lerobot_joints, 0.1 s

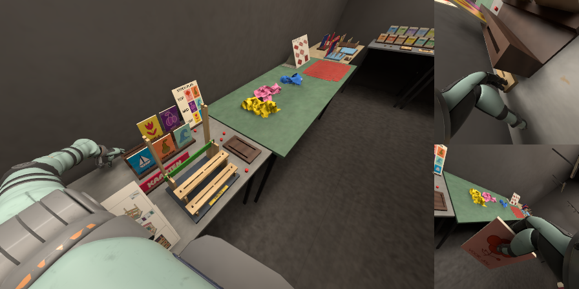R joints 131 103 -106 114 119 -66 41, 451 -330 499, 16 5 -99, 95 25 17, 3, tips 13 31 105, 21 46 106, 6 47 105. L joints -5 73 -18 44 133 -38 -63, 254 763 30, -11 26 -96, -99 1 12, 77, tips 12 5 105, 20 -86 104, 5 -83 105. Torso joints 330. Base. Head 28 44. Camera 87 37 661, 60 34 -73, 47 -88 -2
{"right_j1.pos": 131.5, "right_j2.pos": 103.4, "right_j3.pos": -105.8, "right_j4.pos": 113.6, "right_j5.pos": 118.8, "right_j6.pos": -66.5, "right_j7.pos": 40.8, "right_grip.pos": 4, "right_thumb_x.pos": 13.2, "right_thumb_y.pos": 31.0, "right_thumb_z.pos": 105.1, "right_index_x.pos": 20.7, "right_index_y.pos": 46.0, "right_index_z.pos": 106.0, "right_middle_x.pos": 5.5, "right_middle_y.pos": 47.3, "right_middle_z.pos": 105.2, "left_j1.pos": -4.9, "left_j2.pos": 73.2, "left_j3.pos": -17.9, "left_j4.pos": 43.9, "left_j5.pos": 132.8, "left_j6.pos": -38.3, "left_j7.pos": -63.1, "left_grip.pos": 96, "left_thumb_x.pos": 12.5, "left_thumb_y.pos": 5.0, "left_thumb_z.pos": 104.8, "left_index_x.pos": 20.5, "left_index_y.pos": -86.3, "left_index_z.pos": 104.4, "left_middle_x.pos": 5.0, "left_middle_y.pos": -83.3, "left_middle_z.pos": 105.2, "t1.pos": 330.3, "forward.pos": 0.0, "left.pos": 0.0, "turn_left.pos": 0.0, "pan.pos": 28.0, "tilt.pos": 44.2}

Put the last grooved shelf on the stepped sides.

{"right_j1.pos": 131.6, "right_j2.pos": 103.3, "right_j3.pos": -105.8, "right_j4.pos": 113.7, "right_j5.pos": 118.7, "right_j6.pos": -66.6, "right_j7.pos": 41.1, "right_grip.pos": 0, "right_thumb_x.pos": 14.3, "right_thumb_y.pos": 35.8, "right_thumb_z.pos": 103.9, "right_index_x.pos": 20.0, "right_index_y.pos": 43.5, "right_index_z.pos": 105.2, "right_middle_x.pos": 5.3, "right_middle_y.pos": 46.4, "right_middle_z.pos": 104.8, "left_j1.pos": -8.9, "left_j2.pos": 73.8, "left_j3.pos": -17.1, "left_j4.pos": 44.0, "left_j5.pos": 137.3, "left_j6.pos": -38.4, "left_j7.pos": -67.1, "left_grip.pos": 76, "left_thumb_x.pos": 12.6, "left_thumb_y.pos": 4.3, "left_thumb_z.pos": 104.8, "left_index_x.pos": 20.5, "left_index_y.pos": -77.1, "left_index_z.pos": 106.2, "left_middle_x.pos": 4.8, "left_middle_y.pos": -83.0, "left_middle_z.pos": 105.2, "t1.pos": 330.2, "forward.pos": 0.0, "left.pos": 0.1, "turn_left.pos": 0.0, "pan.pos": 27.9, "tilt.pos": 44.2}
